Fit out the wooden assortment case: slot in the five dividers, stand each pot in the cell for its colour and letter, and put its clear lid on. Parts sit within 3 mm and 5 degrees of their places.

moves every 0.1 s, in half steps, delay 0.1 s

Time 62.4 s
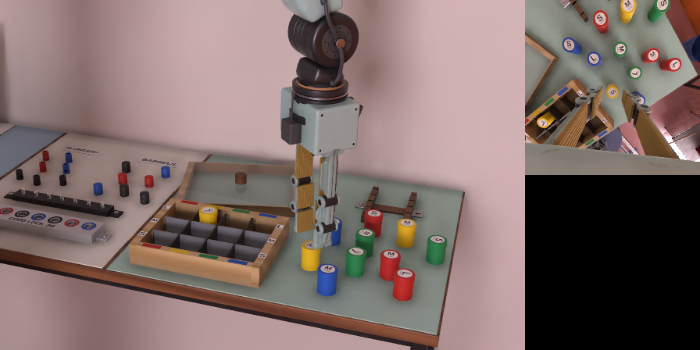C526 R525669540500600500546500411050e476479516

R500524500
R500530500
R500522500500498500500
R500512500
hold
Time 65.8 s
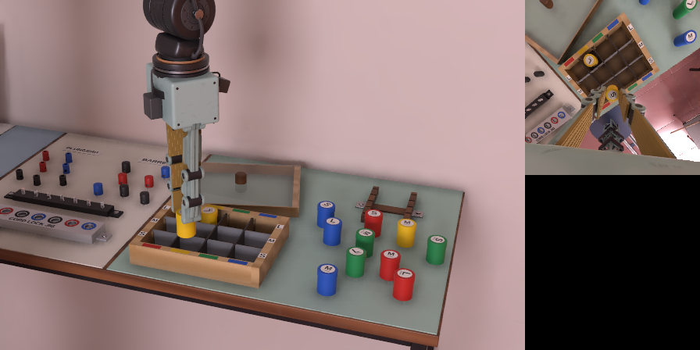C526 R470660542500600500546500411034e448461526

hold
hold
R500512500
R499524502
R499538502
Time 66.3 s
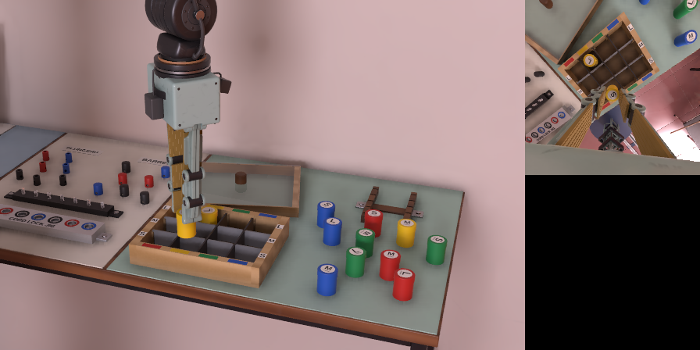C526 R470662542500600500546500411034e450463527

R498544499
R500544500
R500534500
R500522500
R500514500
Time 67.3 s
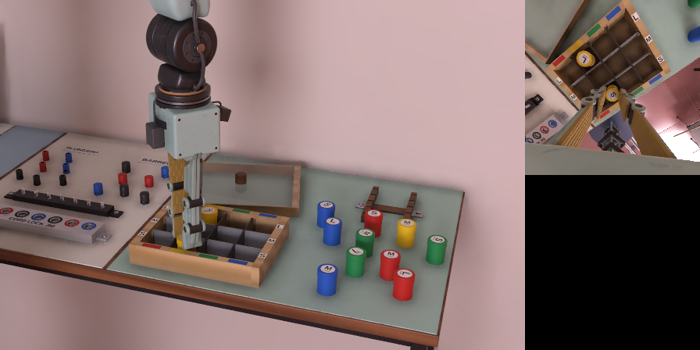C526 R470673542500600500546500411034e457471533

hold
hold
R500492500
R500480500
R512466503
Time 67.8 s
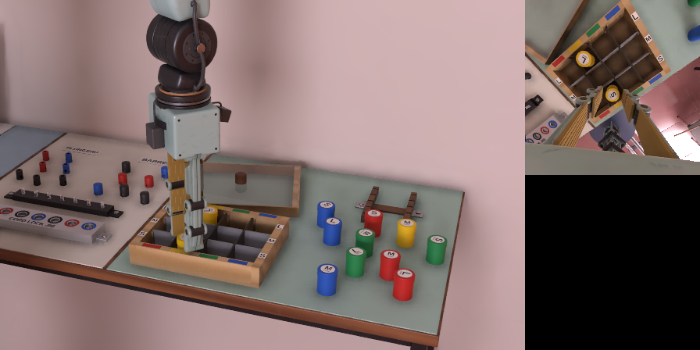C526 R470672542500600500546500411050e456470532

R536460511
R565468518
R586484525
R599500528
R602502530
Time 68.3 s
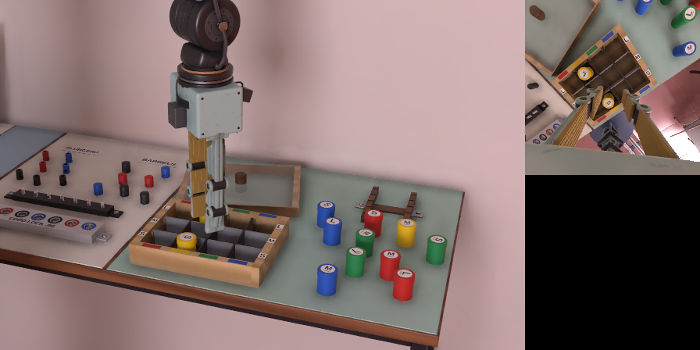C526 R484665546499600500546500411050e458468527

R603500528
R603500528
R602502530
R602502530
R600502529
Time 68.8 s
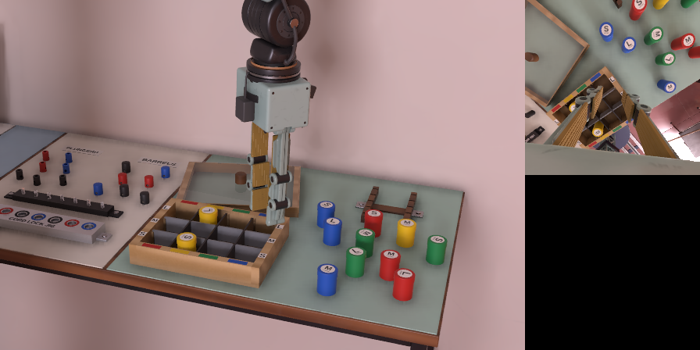C526 R510665554498600499546500411050e468476526

R599502528
R589502524
R579504522
R556510517
R534518510
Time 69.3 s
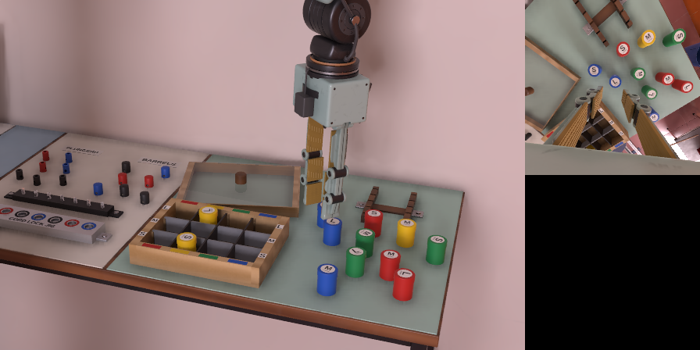C526 R533665561498600499546500411050e476485527

R514520504
R503514502
hold
hold
hold
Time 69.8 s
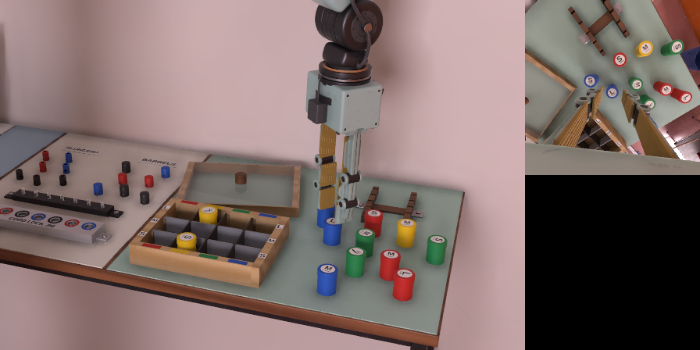C526 R536669562500600500546500411050e478488528

R498512499
R497526501
R497530501
R499522502
R500510500
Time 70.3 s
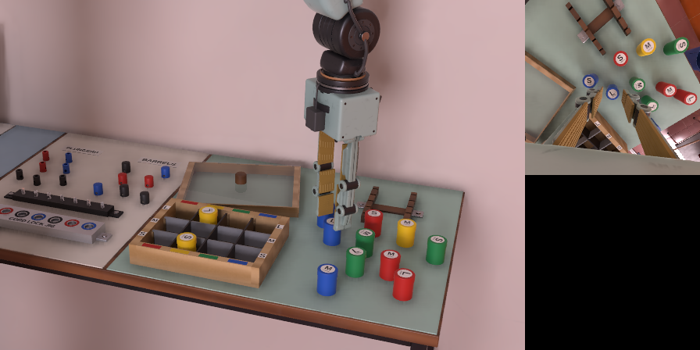C526 R536673562500600500546500411050e480491529

R500504500
hold
R500500500500498500481
hold
hold
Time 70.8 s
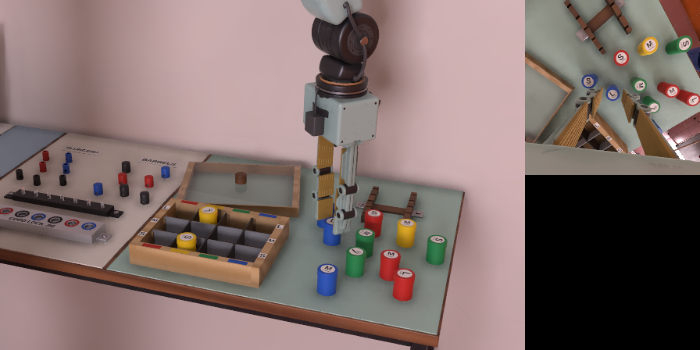C526 R536674562500600500546500411050e480491529

hold
hold
hold
hold
hold
hold
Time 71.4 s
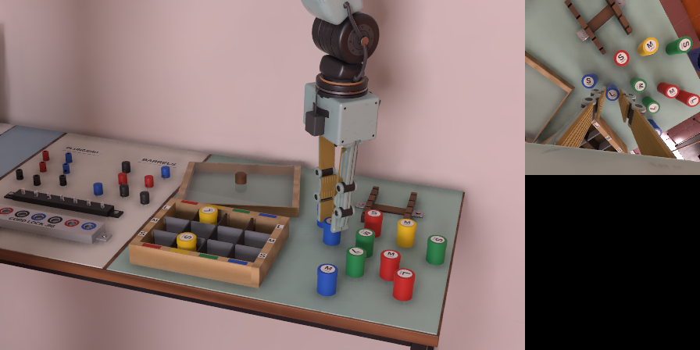C526 R536674562500600500546500411034e480491529

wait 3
R500484500
R500466500
R498434499
R489416498
R454426497
R418456495
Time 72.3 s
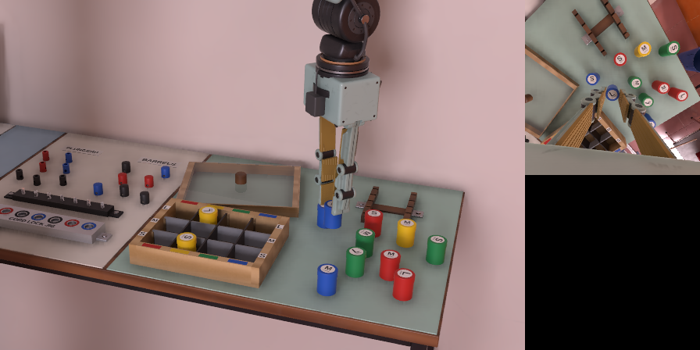C526 R534660561500600500546500411034e471479525

R395486494
R391494492
R400500493
R418504495
R444514495
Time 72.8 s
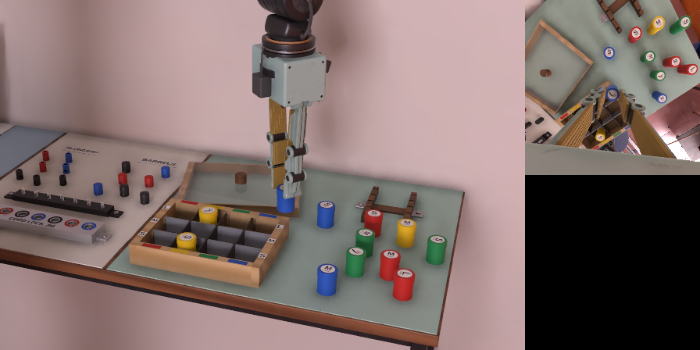C526 R509657560502600500546500411034e459469527

R469522497
R489520498
R497510501
R500504500
R500502500
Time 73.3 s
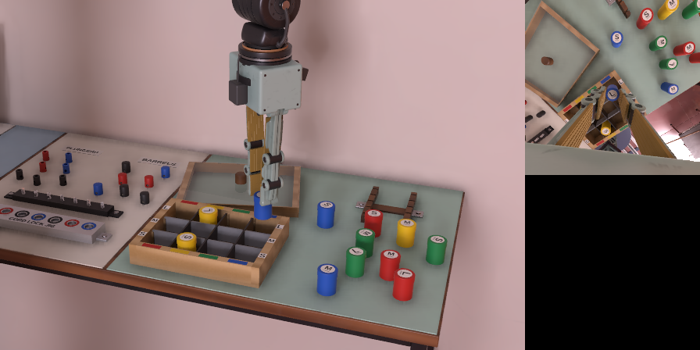C526 R503660559500600500546500411034e459470529

hold
hold
R500512500
R500524500
R500538500500502500500
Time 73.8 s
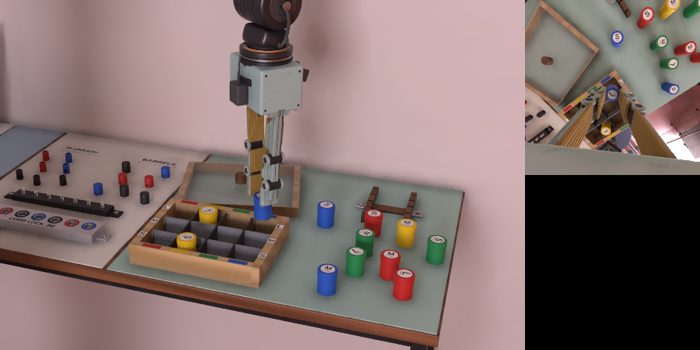C526 R503662559500600500546500411034e461472530

R500544500
R499542502501500498500
R500534500
R500520500
R500516500
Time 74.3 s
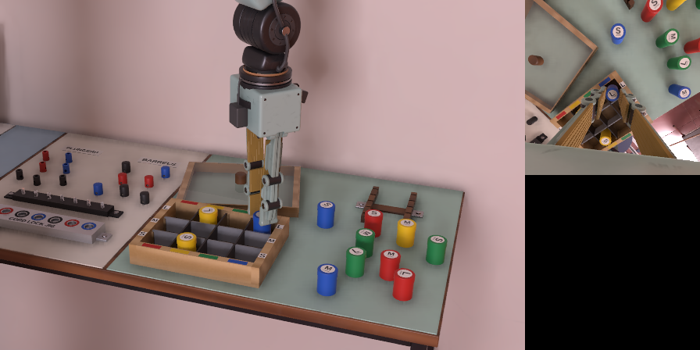C526 R503671559500600500546500411034e465478533

hold
hold
hold
R500500500500500500516
hold
hold
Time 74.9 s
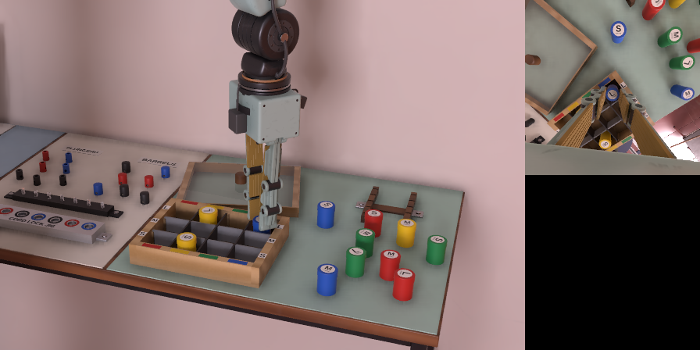C526 R503673559500600500546500411035e466479533

hold
R500498500
R500488500
R503474502
R523462512
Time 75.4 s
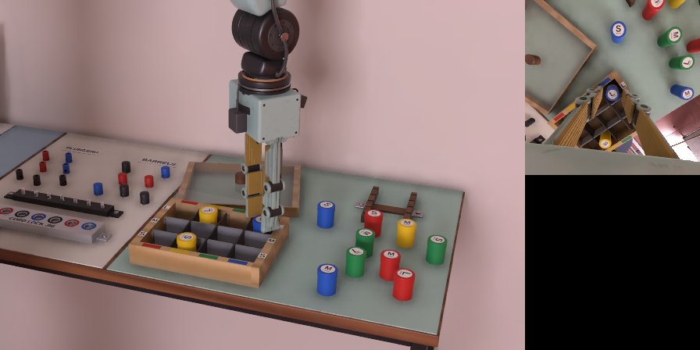C526 R503671559500600500546500411050e465477533

R545462527
R569476540
R585492550
R591502551
R586502551
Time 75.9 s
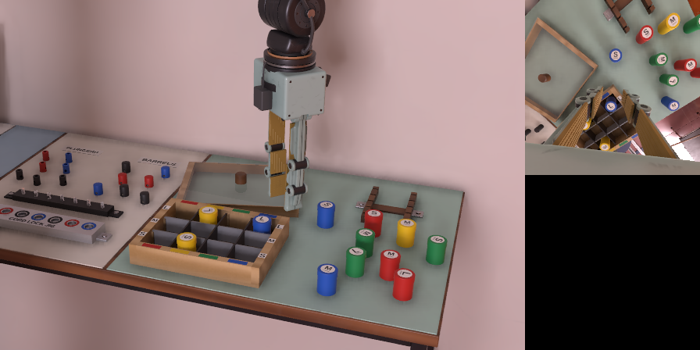C526 R518665568499600500546500411050e468481534

R576502544
R562506537
R540514523
R520520513
R507520504
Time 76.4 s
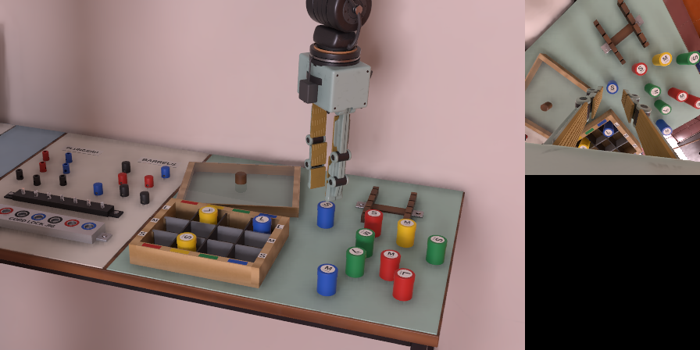C526 R534666577499600499546500411050e474490537

R502512501
hold
hold
R497514501
R497526501
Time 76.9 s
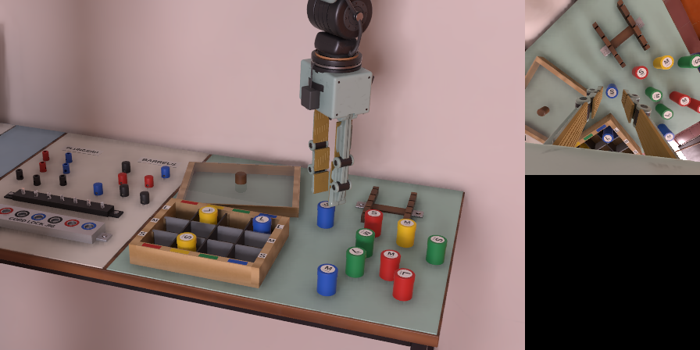C526 R534668578500600500546500411050e475491537

R497530501
R500522500
R500512500
hold
hold
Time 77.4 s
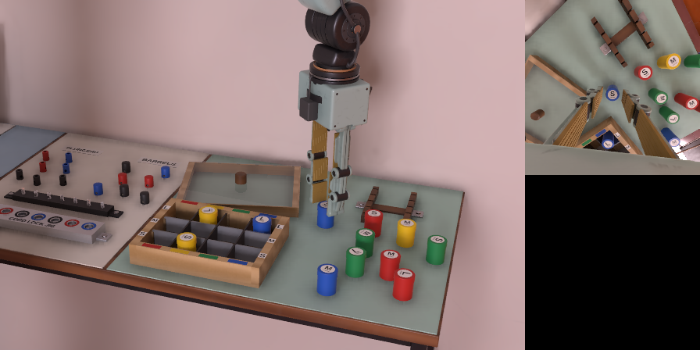C526 R534674578500600500546500411050e477494539

R500500500501500498481
hold
hold
hold
hold
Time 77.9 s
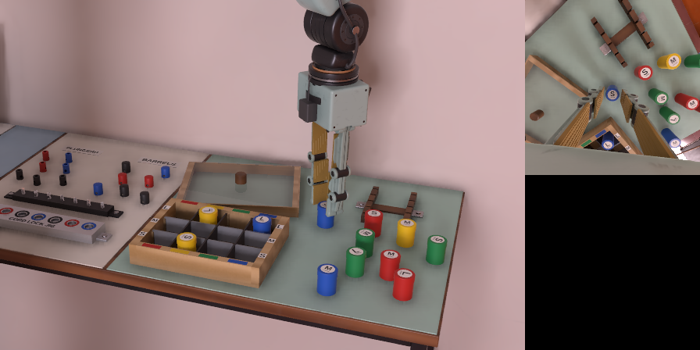C526 R534674578501600501546500411034e476494539

hold
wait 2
R500488500
R500470500
R498442499
R496426495
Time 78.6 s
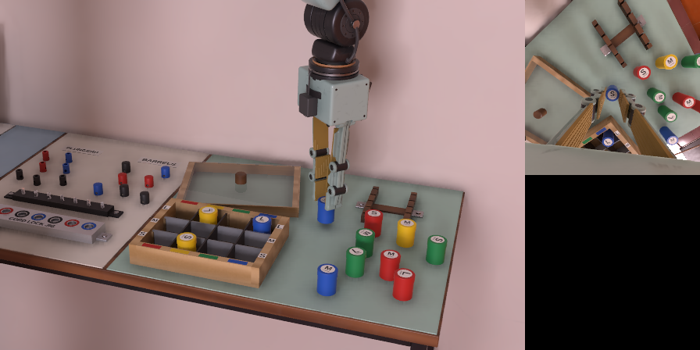C526 R534668578501600501546500411034e474490537

R479428477
R460446455
R441472436
R433490426
R431500422
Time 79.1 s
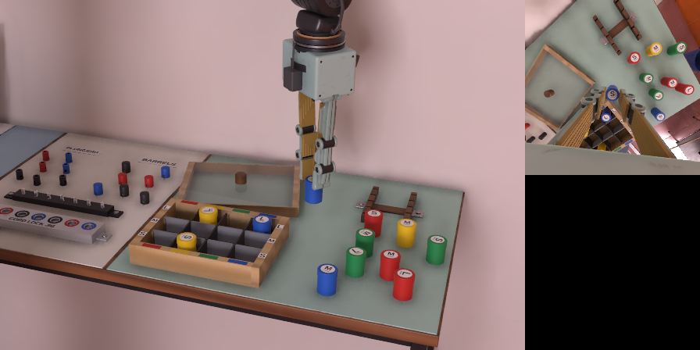C526 R523657566502600501546500411034e465475528

R431500422
R429500421
R431502422
R432502425
R437502428
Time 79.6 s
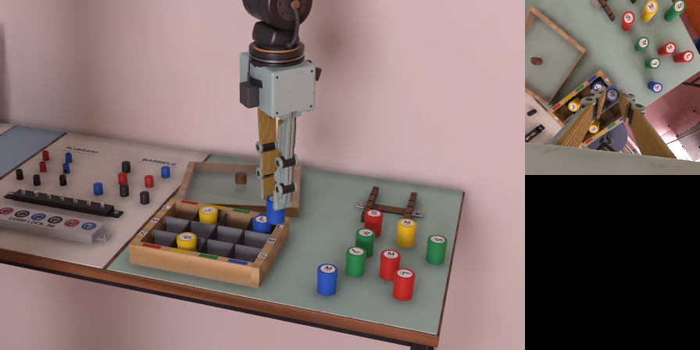C526 R505657546502600502546500411034e460466519

R443502437
R454504449
R471512467
R485522483
R494520494498500503500
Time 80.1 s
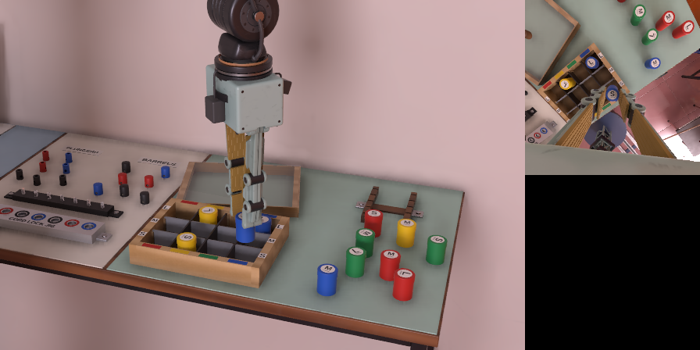C526 R495659534502600501546500411034e459463514

R498510499
hold
R502500501499500502500
hold
R500500500
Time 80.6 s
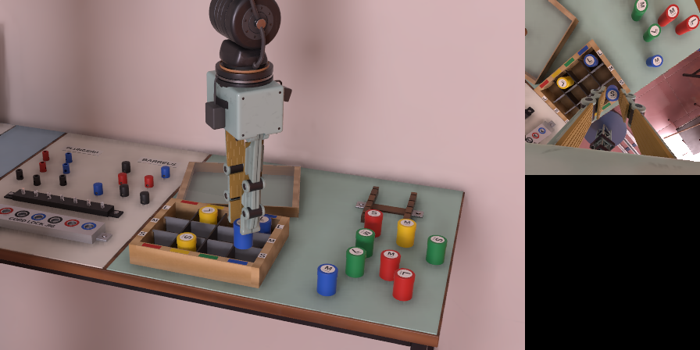C526 R495660534500600501546500411034e461465515

R498502499
R498510499
R500522500
R500536500
R500544500
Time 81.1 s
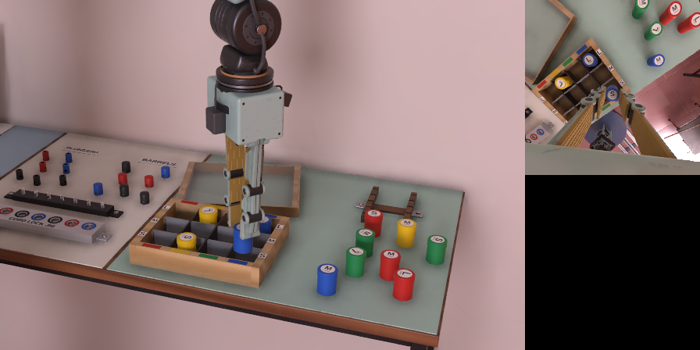C526 R495665534500600500546500411034e463468517

R500542500
R500532500
R500522500
R500514500
R500508500
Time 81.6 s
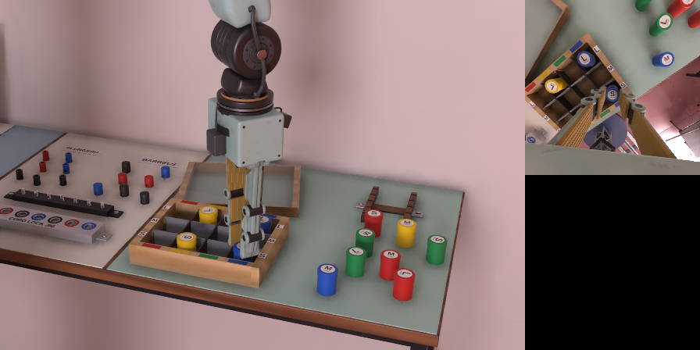C526 R495672534500600500546500411034e469474520

hold
hold
R500502500500500500516
hold
hold
hold
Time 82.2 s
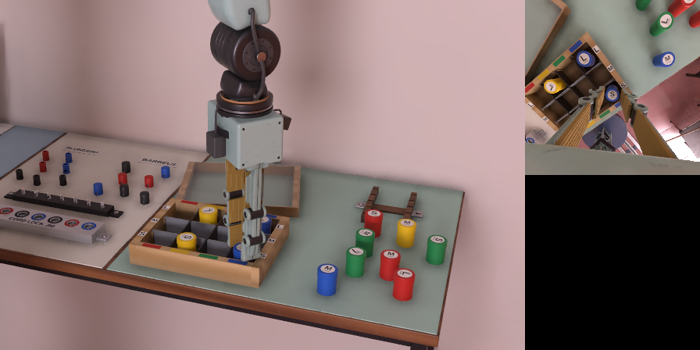C526 R495673534500600500546500411050e469474520

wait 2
R500492500
R500478500
R513466494
R539462484
R567470474
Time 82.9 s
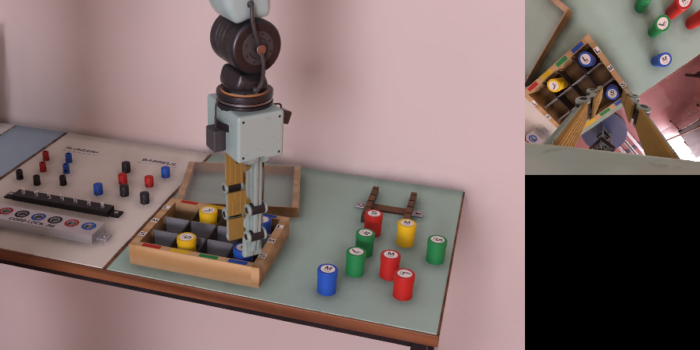C526 R497668534501600500546500411050e466470516

R588484467
R599498464
R600502462
R591502466
R579502470
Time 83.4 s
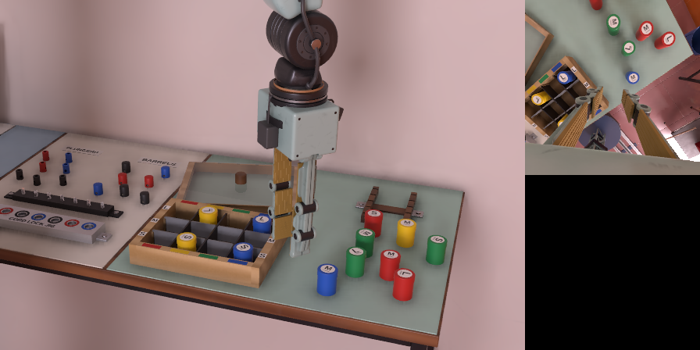C526 R520665525499600501546501411050e476474505

R557508478
R535518487
R516520494
R506516499
hold
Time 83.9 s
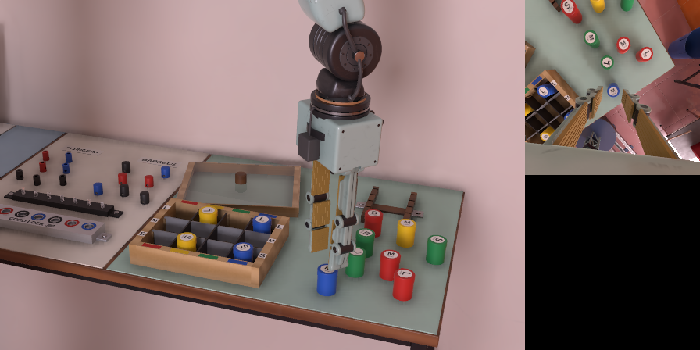C526 R531668521499600501546501411050e481479503

hold
hold
R498512499
R500526500498500499500
R500530500
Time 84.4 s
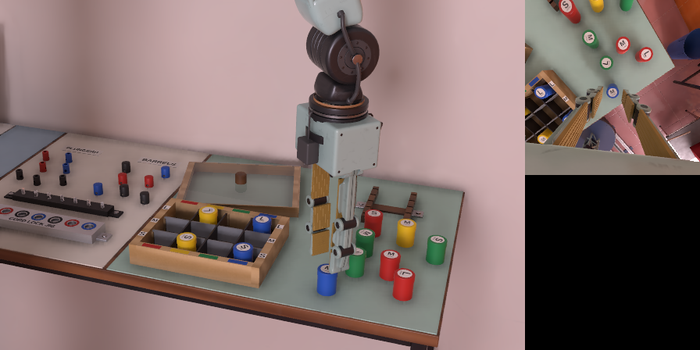C526 R530670521500600500546500411050e482480504

R500522500
hold
R500506500
hold
R500500500500500500481
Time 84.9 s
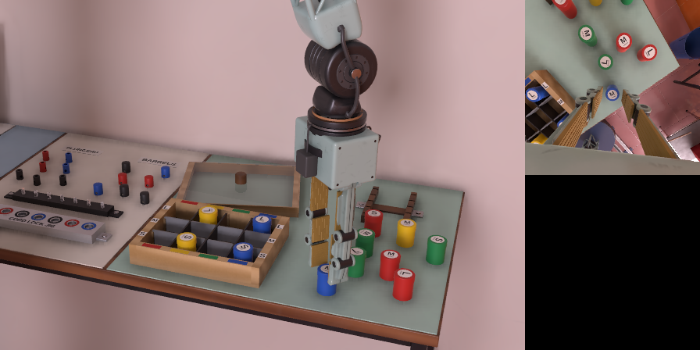C526 R530674521500600500546500411050e484482505

hold
hold
hold
hold
hold
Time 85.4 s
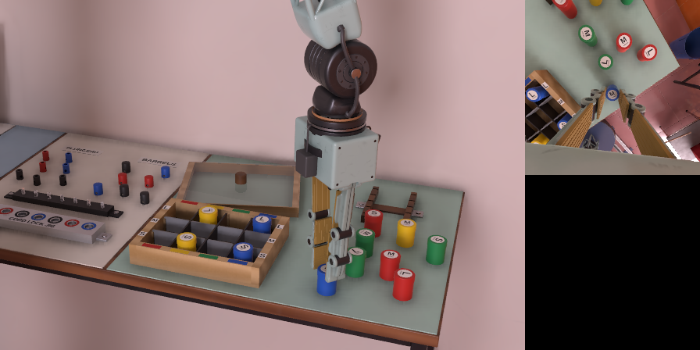C526 R530674521500600500546500411034e484482505

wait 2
R500486500
R500468500
R499438502
R494422506
R472426525
R445450545
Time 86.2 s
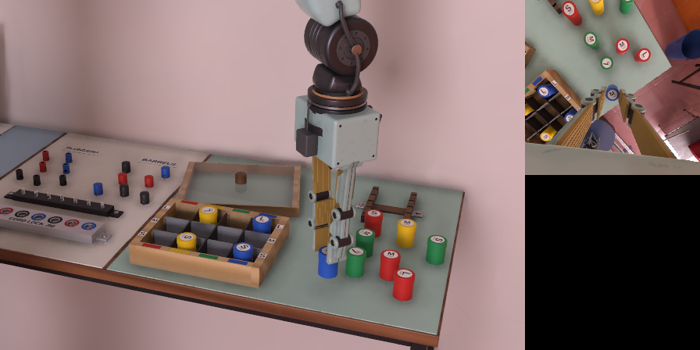C526 R529661521501600500546500411034e474472503

R424478563
R418494568
R418500568
R419502567
R429502559
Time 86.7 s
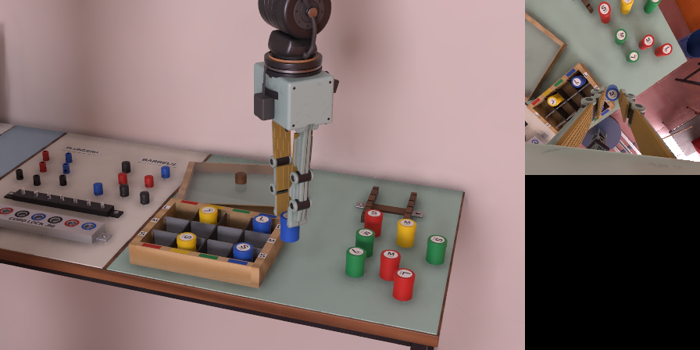C526 R510656538502600499546498411034e462466515

R441506550
R462512533
R479520518
R492520505
R497510501
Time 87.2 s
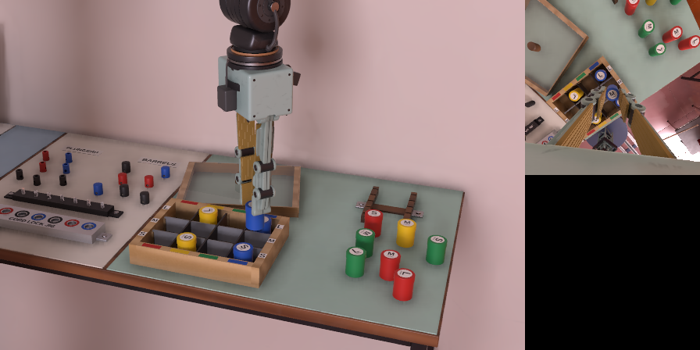C526 R499659547501600499546499411034e459467522

R500502500
hold
hold
hold
R500512500
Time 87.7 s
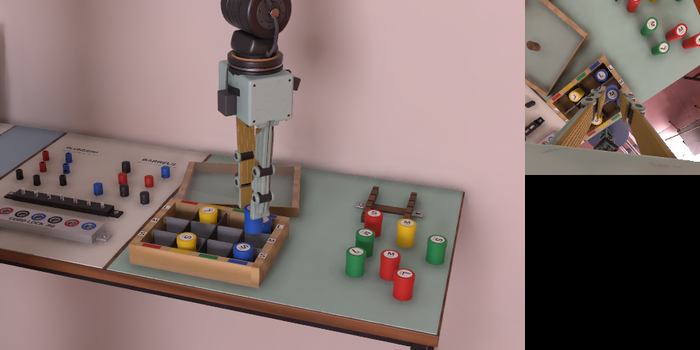C526 R499660547500600500546500411034e459467522

R500524500
R500538500502498501500
R500544500
R500544500
R500534500
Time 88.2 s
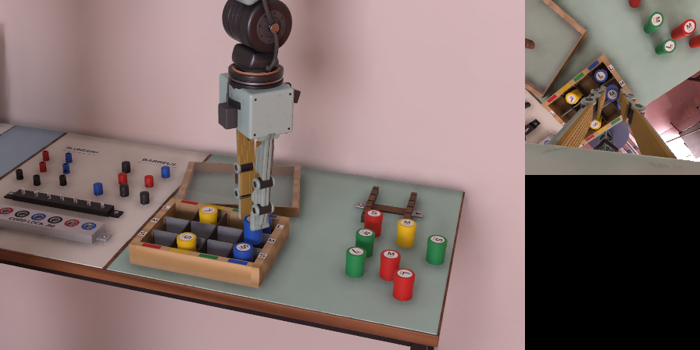C526 R499668547500600500547500411034e465474525

R500522500
R500514500
R500508500
hold
hold
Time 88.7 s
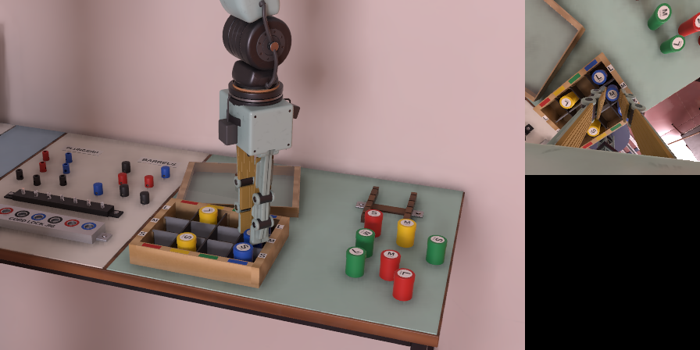C526 R499673547500600501547500411034e467476527

R500502500500500500516
hold
hold
hold
R500492500
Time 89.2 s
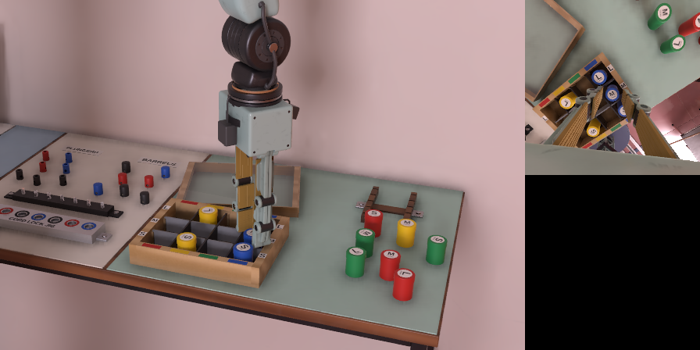C526 R499673547500600501546500411050e467476527

R500480500
R514468497
R537462491
R564470482
R585484476
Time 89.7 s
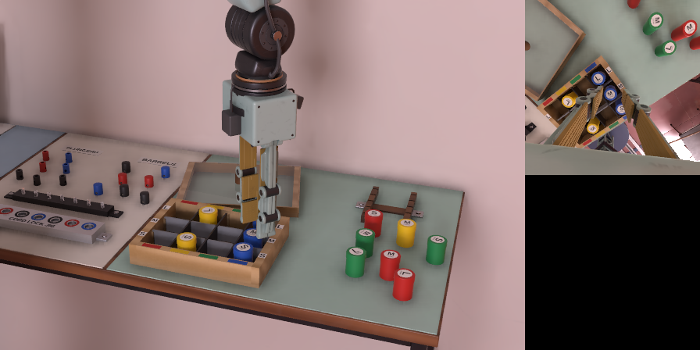C526 R504666546500600501547500412050e466472521

R599496476
R603502473498500499500
R600502474
R599500476
R592502476
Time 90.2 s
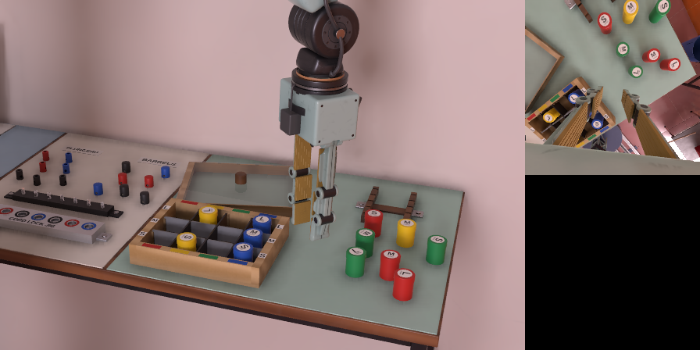C526 R529665539499600500547501412050e477479513

R578504479
R555510485
R531518492
R514520497
R506514499
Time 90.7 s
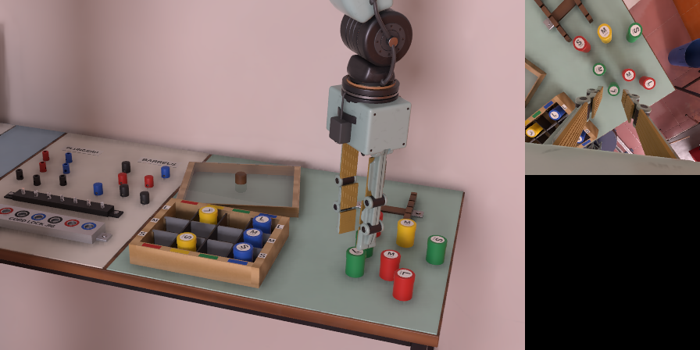C526 R544668535499600500547501412050e484485511

R500506500
hold
hold
hold
hold
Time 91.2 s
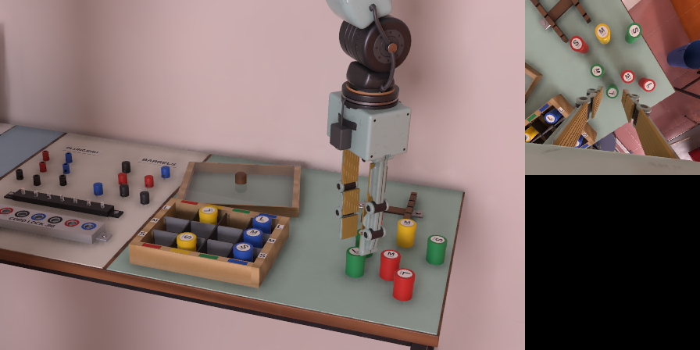C526 R544669535500600500547500412050e484485511

R500512500500502500500
R497524501
R497530501
R500522500
R500510500
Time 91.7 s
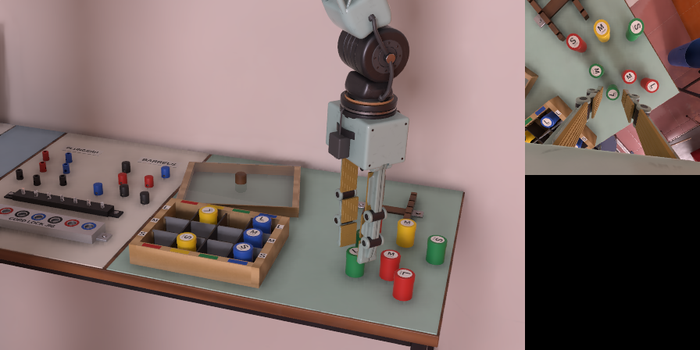C526 R544674535500600500546500411050e486489512

R500504500
hold
R500500500500500500481
hold
hold
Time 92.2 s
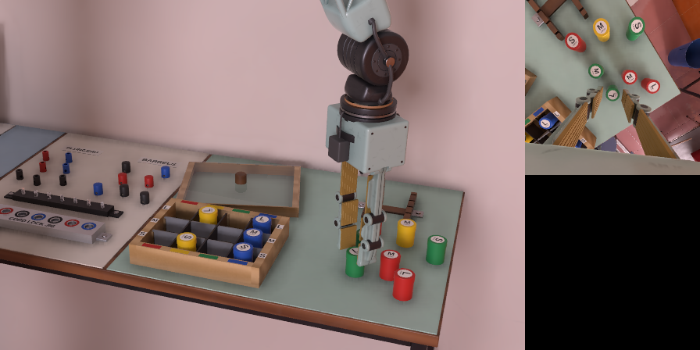C526 R544674535500600500546500411045e487489512

hold
hold
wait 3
R500488500
R500470500
R500442500
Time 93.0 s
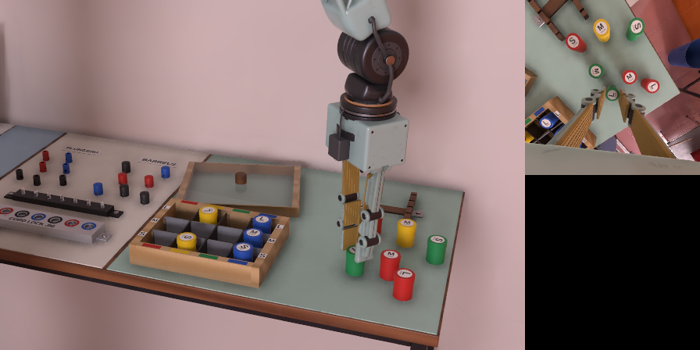C526 R544672535500600500546500411034e485487512

R496422502
R470426514
R442446531
R421474544
R408492550
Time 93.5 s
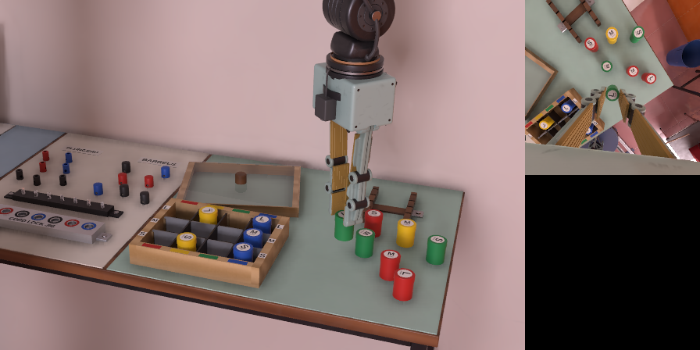C526 R534656541501600500546499411034e473474513

R405502551
R405502551
R408498550
R406500549
R409500549
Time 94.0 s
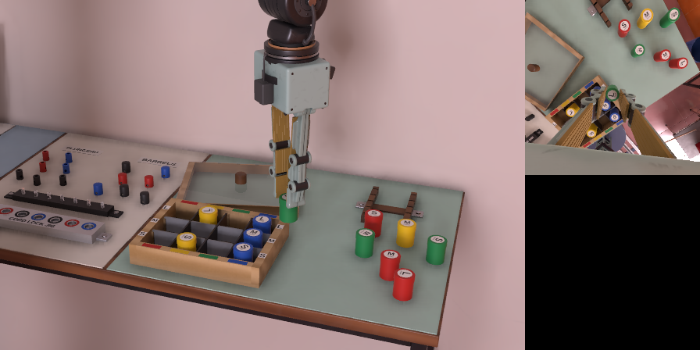C526 R510656554502600499546499411034e460469523

R412500548
R422500543
R436506533
R460514522
R478520512
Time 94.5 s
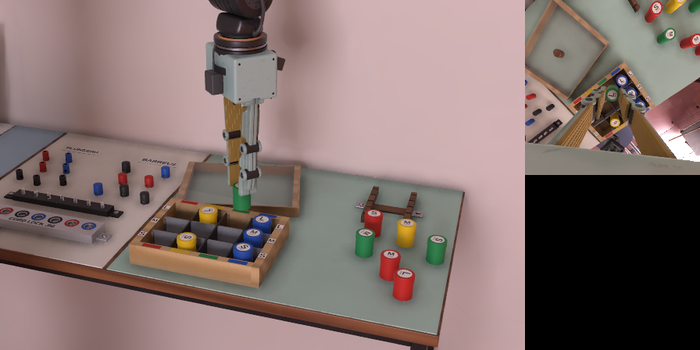C526 R492657563501600499546499411034e451466532

R492518505
R499510502
hold
hold
R500500500
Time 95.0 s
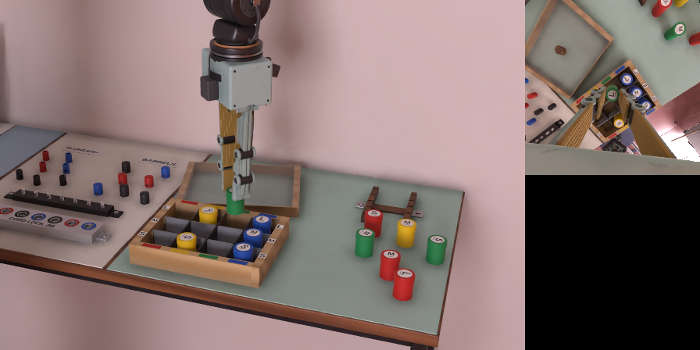C526 R491660564500600500546500411034e453468533

hold
R500502500
R500512500
R501524498
R501538498
R498546499
R498544499
